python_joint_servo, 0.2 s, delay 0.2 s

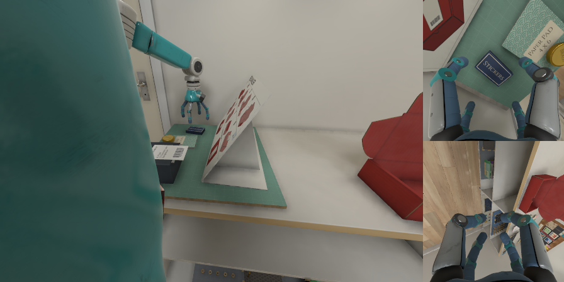R joints 18 69 -25 138 50 -71 54, 403 -280 996, 54 24 -80, 82 5 57, 38, tips 0 -26 123, 26 0 123, 0 26 123, -26 0 123. L joints 37 84 -59 61 101 -68 27, 379 685 895, -1 0 -100, -71 -70 1, 109, tips 0 62 123, 62 0 123, 0 -61 123, -61 0 123. Torso joints 515. Base. Head 60 30. Camera 121 78 1134, 43 75 -50, 87 -50 0
right.servo_j([0.321, 1.196, -0.433, 2.408, 0.876, -1.231, 0.940])
right.gripper.move(0.038)
right.move_thumb(0.000, -0.026, 0.123)
right.move_index(0.026, 0.000, 0.123)
right.move_middle(0.000, 0.026, 0.123)
right.move_ring(-0.026, 0.000, 0.123)
left.servo_j([0.639, 1.463, -1.031, 1.057, 1.764, -1.187, 0.472])
left.gripper.move(0.109)
left.move_thumb(0.000, 0.062, 0.123)
left.move_index(0.062, 0.000, 0.123)
left.move_middle(0.000, -0.061, 0.123)
left.move_ring(-0.061, 0.000, 0.123)
torso.move(0.515)
base.move(0.000, 0.000, 0.000)
head.move(1.047, 0.523)

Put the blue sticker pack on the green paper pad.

right.move_middle(0.000, 0.026, 0.124)
left.servo_j([0.620, 1.408, -1.035, 1.002, 1.752, -1.154, 0.465])
left.gripper.move(0.110)
left.move_index(0.061, 0.000, 0.123)
left.move_middle(0.000, -0.062, 0.123)
left.move_ring(-0.062, 0.000, 0.123)
head.move(1.046, 0.524)
